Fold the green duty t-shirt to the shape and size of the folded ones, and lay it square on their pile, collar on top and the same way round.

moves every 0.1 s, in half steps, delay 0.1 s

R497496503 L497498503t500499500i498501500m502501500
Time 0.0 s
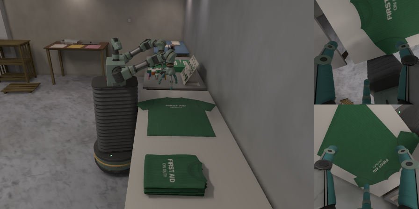C526 R525666678500600500483500598142t500418647i571541647m429541647e499630738 L510667787500600500517500402142t500582647i571459647m429459647e476621847

Lt500497500i494504501m506504501
Li478513506m522513506
Lt500496500i478513505m522513505
Lt500495500i478513503m522513503
Lt500494501i478513501m522513501
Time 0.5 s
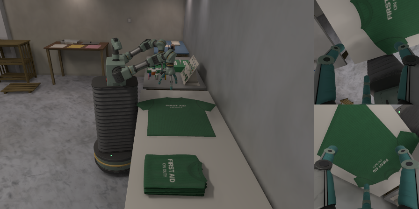C526 R525665678500600500483500598142t500418647i571541647m429541647e499630738 L510667787500600500517500402114t500578647i551471652m449471652e476621847

R497498500 Lt500493501i478513499m522513499
Lt500492500i479512497m521512497
Lt500490500i480511496m520511496
Lt500490499i483510496m517510496
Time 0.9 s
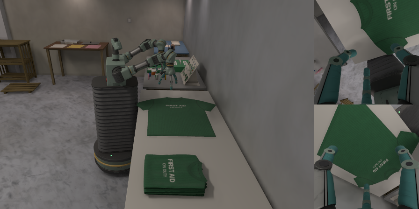C526 R525666678500600500483500598142t500418647i571541647m429541647e499630738 L510667787500600500517500402069t500568648i526485650m474485650e476621847

hold
hold
hold
hold
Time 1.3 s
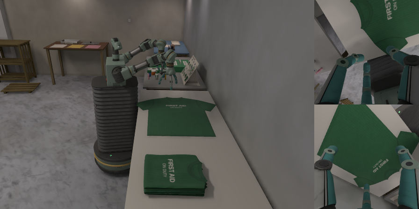C526 R525666677500600500483500598142t500418647i571541647m429541647e500630738 L510667787500600500517500402042t500560647i512493647m488493647e476621847

hold
hold
R497496503 L496496501
L494496502
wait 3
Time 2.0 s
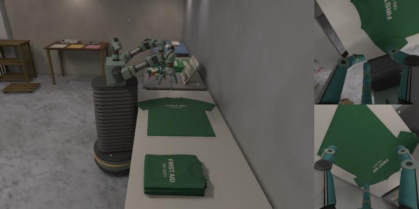C526 R525666678500600500483500598142t500418647i571541647m429541647e499630738 L509667787500600500517500402042t500560647i512493647m488493647e475621848

Rt500501500i499499500m501499500
Rt500502500i494497501m506497501
Rt500503500i478487506m522487506
Rt500504500i478487505m522487505
Rt500505500i478487503m522487503
Rt500505501i478487501m522487501
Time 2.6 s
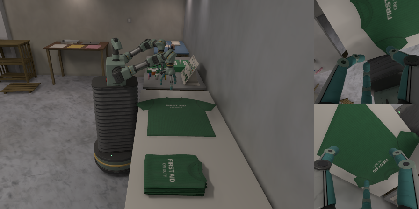C526 R525666678500600500483500598115t500422647i551529652m449529652e499630738 L509667787500600500517500402042t500560647i512493647m488493647e475621848

Rt500507501i478487499m522487499
Rt500508500i478488497m522488497
Rt500510499i480488495m520488495
Rt500510499i483490496m517490496
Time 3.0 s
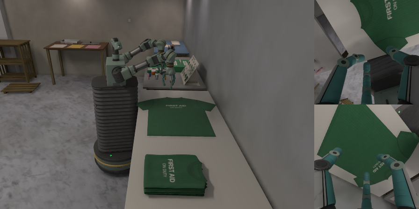C526 R525666678500600500483500598069t500432648i526515650m474515650e499630738 L509667787500600500517500402042t500560647i512493647m488493647e475621848

Ri489494497m511494497
hold
hold
hold
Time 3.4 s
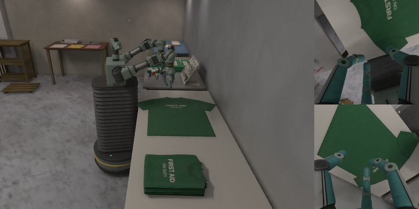C526 R525666678500600500483500598043t500440647i512507647m488507647e499630738 L509667787500600500517500402042t500560647i512493647m488493647e475621848

hold
hold
R494494502
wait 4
B500498499
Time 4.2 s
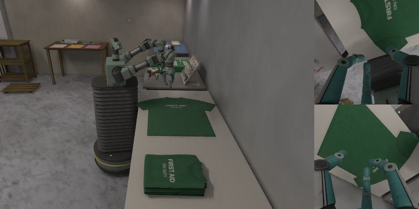C526 R525665678500600500483500598043t500440647i512507647m488507647e499629739 L509667787500600500517500402042t500560647i512493647m488493647e475621848

B499491497
B498481494
B496470491
B494460488
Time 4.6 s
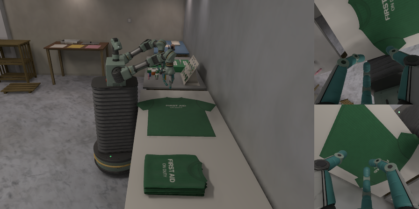C526 R524665670500600499484501599043t500440647i512507647m488507647e499629730 L510667780500600499516499401042t500560647i512493647m488493647e477621839

L497496487 B493451485
B493445483
B492441481
B491438480
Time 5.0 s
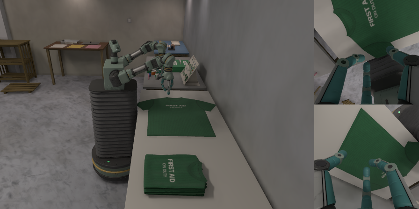C526 R519665640500600500489500599043t500440647i512507647m488507647e498629702 L511667750500600500511500401042t500560647i512493647m488493647e481620812

B491437480
B492439481
B492442482
B493446483
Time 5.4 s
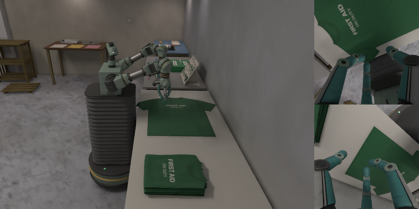C526 R512665606500600500495500600043t500440647i512507647m488507647e494629670 L510667717500600500505500400042t500560647i512493647m488493647e484620781

B494453485
B495462488
B496472491
B498482494
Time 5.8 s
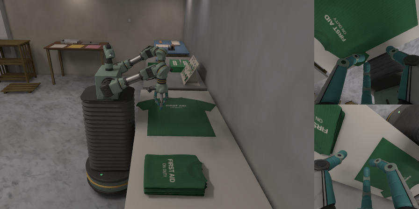C526 R507666584500600501498499600043t500440647i512507647m488507647e491629650 L509667695500600501502501400042t500560647i512493647m488493647e485621761

hold
hold
hold
hold
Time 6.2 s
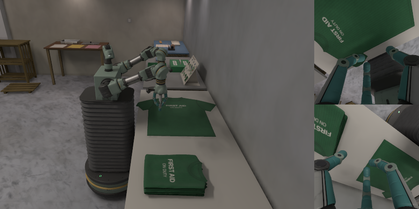C526 R507665584500600500499500600043t500440647i512507647m488507647e491629648 L509667694500600500501500400042t500560647i512493647m488493647e485621759

hold
hold
hold
hold
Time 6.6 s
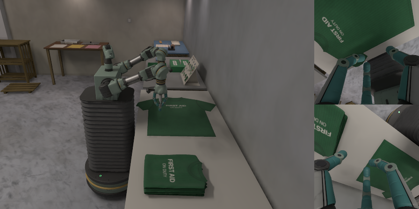C526 R506665583500600500499500600043t500440647i512507647m488507647e491629647 L509667693500600500501500400042t500560647i512493647m488493647e485620759

hold
hold
hold
L497500500499500501500
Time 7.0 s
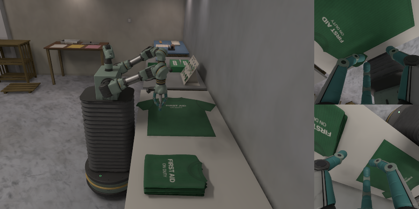C526 R506665583500600500499500600043t500440647i512507647m488507647e491629647 L509667694500600500501500400042t500560647i512493647m488493647e485620759

L497502497496502504500
L499504496491504505500e505510503
L500508494488504508500
L502510493485506510500e506516510
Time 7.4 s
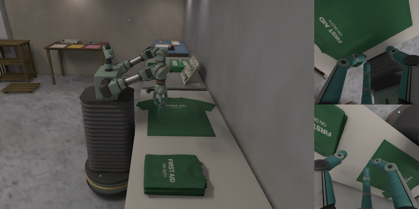C526 R506665583500600500499500600043t500440647i512507647m488507647e491629647 L509668693497600497500497400042t500560647i512493647m488493647e486622759

L502512490481506512500e509520513
L502512487477506513500e509522516
L502514485474506515500e512530519
L505514482469506517500e511532522
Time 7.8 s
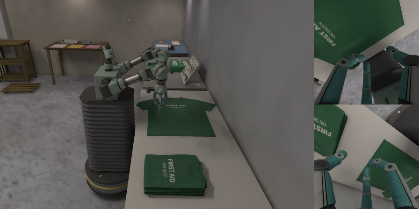C526 R506665583500600500499500600043t500440647i512507647m488507647e491629647 L509670690490598485497485401042t500560647i512493647m488493647e487625762

L508512479465504518500e513536523
L511510477459502517500e513538526
L516508475455500519500e512542529
L520506474452498518500e511546530
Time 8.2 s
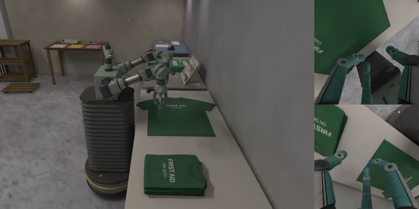C526 R506665583500600500499500600043t500440647i512507647m488507647e491629647 L511672686480592466497465407042t500560647i512493647m488493647e489630766

L527500473448494520500e509552535
L536496474444488518500e511554533
L545490476441482518500e508556539
L559486482438476518500e506560540
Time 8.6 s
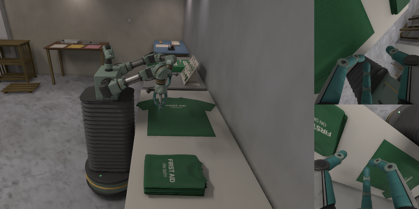C526 R506665583500600500499500600043t500440647i512507647m488507647e491629647 L517672680474575439506439421042t500560647i512493647m488493647e490638772

L573484489437470516500e505564541
L589482501437462516500e503564540
L607484515438454515500e499568544
L623488533438446515500e499566541
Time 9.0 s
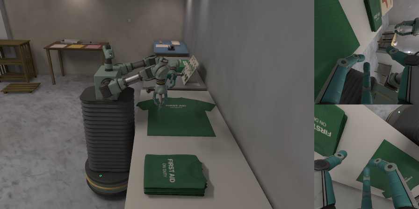C526 R506665583500600500499500600043t500440647i512507647m488507647e491629647 L530669679483547414525417450042t500560647i512493647m488493647e490647779

L640496552441438515500e495570542
L653508575445430517500e490570543
L663524602451422517500e489576545
L668542629456416520500e483576547
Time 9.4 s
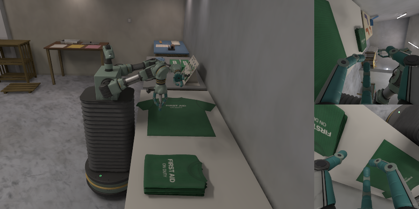C526 R506665583500600500499500600043t500440647i512507647m488507647e491629647 L555668689514518403543410490042t500560647i512493647m488493647e488658787

L664556654462412523500e482570546
L647568669467412526500e476568545
L626568672470416529500e473560542
L598558664470422529500e472554541
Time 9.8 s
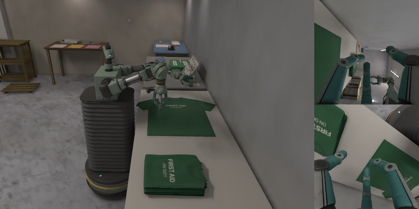C526 R506665583500600500499500600043t500440647i512507647m488507647e491629647 L581678715556504417550419530042t500560647i512493647m488493647e484668795

L571546649468432531500e474544537
L545536629468440534500e477536534
L525528609468450536500
L510526595468456539500
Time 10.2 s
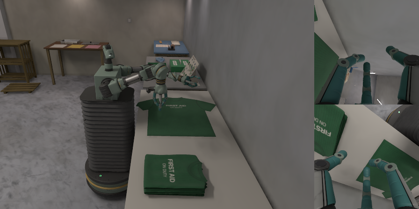C526 R506665583500600500499500600043t500440647i512507647m488507647e491629647 L591685738581504441547436560042t500560647i512493647m488493647e479674802

L498534585471462542500e476522530
L486542574473468545500e473522530
L472550562476474548500e473518530
L459554550479482551500e474514528
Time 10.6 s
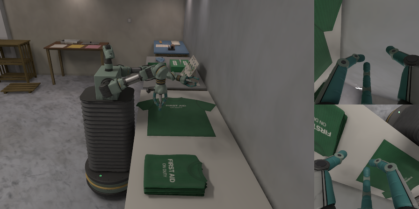C526 R506665583500600500499500600043t500440647i512507647m488507647e491629647 L591692752588517456546458578042t500560647i512493647m488493647e474678808

L445556538480488553500e470516529
L435554526480496553500e471512528
L426550513481502551500e473510527
L416542502483510550500e470510527
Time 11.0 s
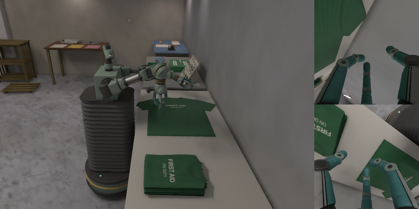C526 R506665583500600500499500600043t500440647i512507647m488507647e491629647 L581702757583536457551482584042t500560647i512493647m488493647e468680813

L407536492484516549500e472510525
L400526484485520546500e470512524
L397518477486526542500e473510521
L395512475488530538500e476508518
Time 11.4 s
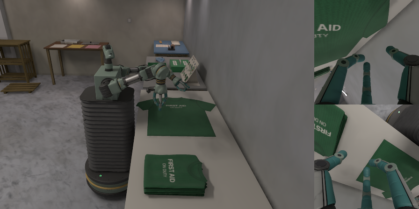C526 R506665583500600500499500600043t500440647i512507647m488507647e491629647 L566708755567551447561504580042t500560647i512493647m488493647e463682818

L400512474495536534500e482504513
L416518481510542526500
L451534490530546516500
L494548505551548503500
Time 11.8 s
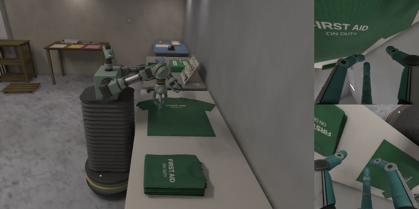C526 R506665583500600500499500600043t500440647i512507647m488507647e491629647 L552712752546562436574512566042t500560647i512493647m488493647e461682819

L526556520563546495500e566478444
L541552531567542491500e567470440
L546540540567538491500e567462437
L544528544564534491500e557464441
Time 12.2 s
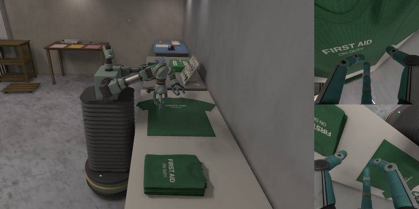C526 R507665583500600500499500600043t500440647i512507647m488507647e491629647 L557721756534581452588491546042t500560647i512493647m488493647e471678811

L538518546561532494500e554466441
L534508547557530495500e547468445
L530500546553526496500e544470447
L526492544547524498500e537472451
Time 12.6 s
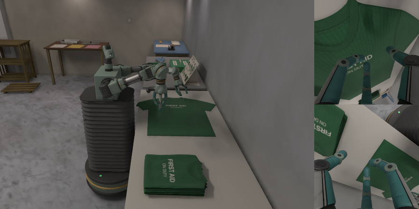C526 R506665583500600500499500600043t500440647i512507647m488507647e491629647 L563724765529592474594477524042t500560647i512493647m488493647e478672803

L522488540543520500500e534472454
L518484538538518501500
L514484533533514500500
L511482528525512501500
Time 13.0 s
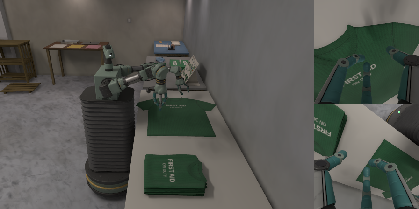C526 R506665583500600500499500600043t500440647i512507647m488507647e491629647 L566723772527596492596474509042t500560647i512493647m488493647e483668798

L506484522520510501500
L503488513514506501500
L500492508508504500500
L498494504
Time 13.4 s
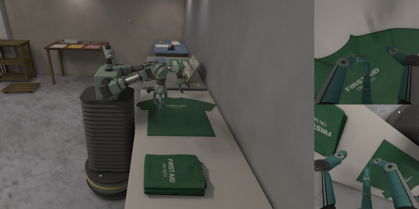C526 R506665583500600500499500600043t500440647i512507647m488507647e491629647 L568721775526597499597474502042t500560647i512493647m488493647e484666795

hold
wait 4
L497496497
L498496494
hold
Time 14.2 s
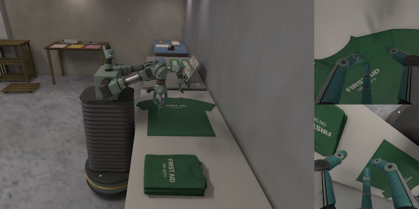C526 R506665583500600500499500600043t500440647i512507647m488507647e491629647 L568721775526597500597474501042t500560647i512493647m488493647e484666795

hold
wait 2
R496498498
R496500496499500501500
R494500490494502502500
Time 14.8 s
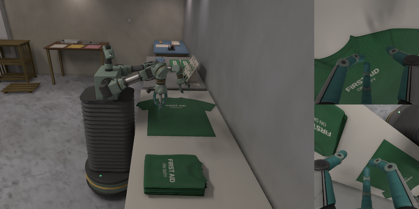C526 R506665583500600500499500600043t500440647i512507647m488507647e491629647 L568721775526597500597474501042t500560647i512493647m488493647e484666795

R491502481491504505500
R489502472488504505500
R485504465485506508500
R481504458481506512500
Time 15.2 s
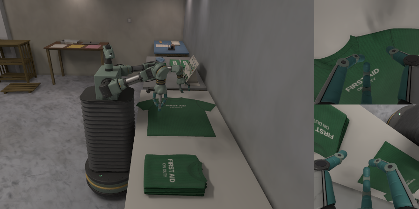C526 R505666580497600495501505600043t500440647i512507647m488507647e492632646 L568721775526597500597474501042t500560647i512493647m488493647e484666795

R479502452477508513500
R476500446472508517500
R474498440468508518500
R473494436465508521500
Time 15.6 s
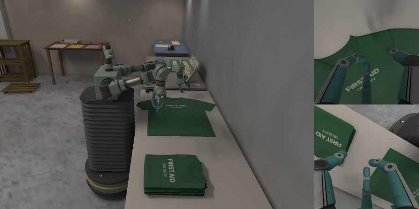C526 R502666572490598483504518598043t500440647i512507647m488507647e495640643 L568721775526597500597474501042t500560647i512493647m488493647e484666795

R471490432459508523500
R473484430455508524500
R474478429450506528500
R477470432446506529500
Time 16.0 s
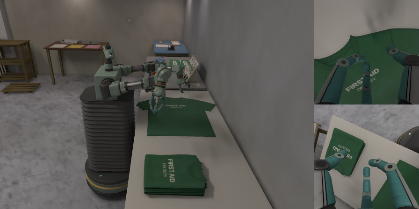C526 R498665560477590462505540591043t500440647i512507647m488507647e497651639 L568721775526597500597474501042t500560647i512493647m488493647e484666795

R483462435443504532500
R493454442438500536500
R503448449435496539500
R518444460431492543500
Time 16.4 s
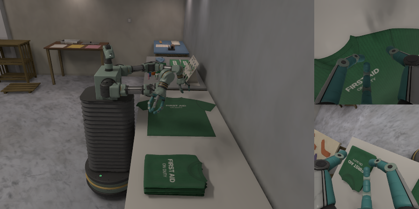C526 R496658549462568437497567574043t500440647i512507647m488507647e498667634 L568721775526597500597474501042t500560647i512493647m488493647e484666795

R534442472428488543500
R555444486426482547500e475624463
R574448501423478549500e467626460
R594458521423472555500e457628458
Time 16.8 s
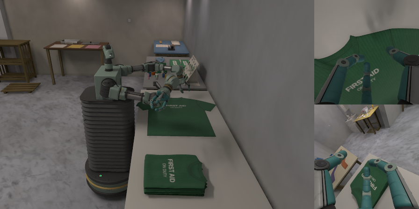C526 R501648544455527415474587542043t500440647i512507647m488507647e495686629 L568721775526597500597474501042t500560647i512493647m488493647e484666795

R611468540421468559500e449626457
R624478558421464565500e441620451
R633486577418462570500e433612442
R636490599412462578500e425600430
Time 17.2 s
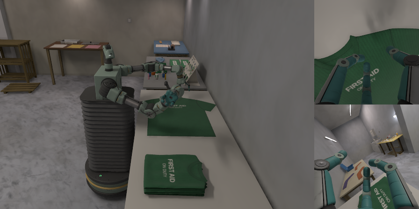C526 R520641551471475408443582496043t500440647i512507647m488507647e486705621 L568721775526597500597474501042t500560647i512493647m488493647e484666795

R636490620403466586500e419584415
R632496645392474596500e414564400
R626510666381484601500e415540386
R620538677374494602500e414518379
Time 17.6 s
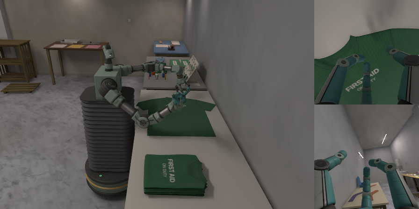C526 R543638571510425434419532451043t500440647i512507647m488507647e473718607 L568721775526597500597474501042t500560647i512493647m488493647e484666795

R609576676368504599500e418496378
R599616666367510597500e425480385
R589652645367516591500e435468397
R578678621370520586500e450460413
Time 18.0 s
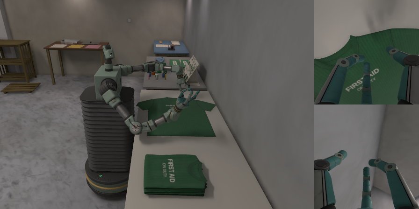C526 R562651601556417494423452458043t500440647i512507647m488507647e461717588 L568721775526597500597474501042t500560647i512493647m488493647e484666795

R570692593374522578500e467456433
R562692570378520568500e486454451
R558680553383518561500e506456471
R553664541386514553500e522456486
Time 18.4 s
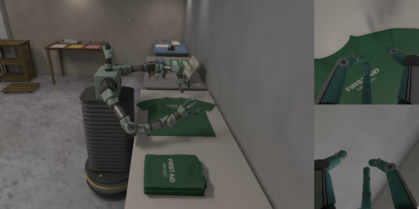C526 R574683618585457531451414515043t500440647i512507647m488507647e457711579 L568721775526597500597474501042t500560647i512493647m488493647e484666795

R547644538388508546500e537456499
R541624534391502540500e545456508
R535606533395494535500e553456517
R526590533398486532500e558454523
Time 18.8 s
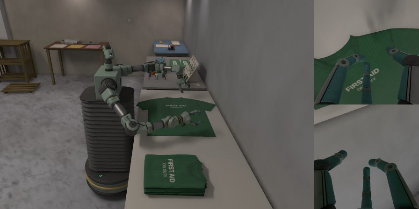C526 R583708624592502540473431567043t500440647i512507647m488507647e462705580 L568721774526597500597474501042t500560647i512493647m488493647e484666795

R519576531401476530500e561450526
R510562529405470528500e561448529
R502552523408464526500e558448532
R493542517412460525500e553450533
